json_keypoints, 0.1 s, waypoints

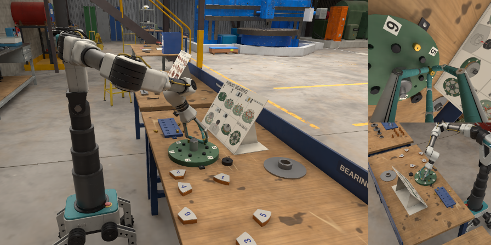R 571 -300 868, 51 -1 -86, 86 0 51, 11, tips 0 -9 198, 13 6 199, -11 5 199. Base. Camera 124 -1410 1434, 28 89 -37, 96 -29 1
{"arm": {"points": [508.8, -298.7, 970.4, 557.3, -299.7, 859.6, 583.7, -299.6, 875.4], "thumb": [0.0, -8.8, 198.2], "index": [13.0, 5.9, 199.0], "middle": [-11.0, 5.3, 199.2]}, "base": [0.0, 0.0, 0.000]}

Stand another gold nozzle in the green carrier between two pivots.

{"arm": {"points": [508.0, -298.1, 959.1, 562.0, -299.4, 851.4, 579.0, -299.3, 861.9], "thumb": [0.0, -5.8, 197.2], "index": [1.0, 2.9, 195.0], "middle": [0.9, 3.3, 195.2]}, "base": [0.0, 0.5, 0.000]}
